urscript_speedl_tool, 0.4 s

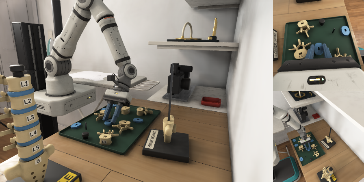R -105 309 651, -29 76 -59, -89 0 45, 29. Camera 1163, 0 28 96, 100 -1 0

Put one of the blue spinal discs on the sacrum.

speedl(in_tool([0.143, -0.059, -0.154, 0.07, 0.00, -0.07]), a=5)
rq_move(191)
